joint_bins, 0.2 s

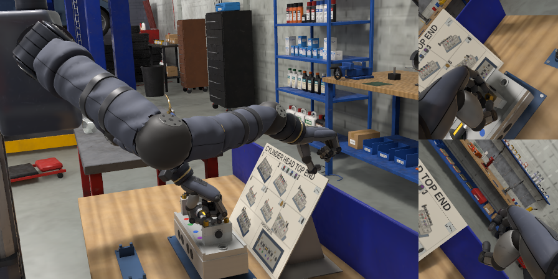R joints 45 51 -55 92 32 -36 27, 665 -277 1094, 39 -4 -92, 87 34 35, 12, tips 17 28 107, 17 66 108, 6 43 74, -9 40 66, -21 39 59. L joints 34 8 -81 93 4 -71 61, 415 -109 925, -1 -1 -100, -92 40 0, 8, tips 18 -31 106, 18 -63 108, 6 -43 74, -10 -40 66, -21 -39 60. Torso joints 901. Base. Camera 53 -1274 1452, 30 92 -23, 95 -32 -5

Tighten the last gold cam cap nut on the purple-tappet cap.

128 128 128 128 129 128 128 31 128 128 128 128 128 128 128 128 128 128 128 128 128 128 128 115 103 137 110 96 79 187 21 128 128 128 128 128 128 128 128 128 128 128 128 128 128 128 127 128 128 128
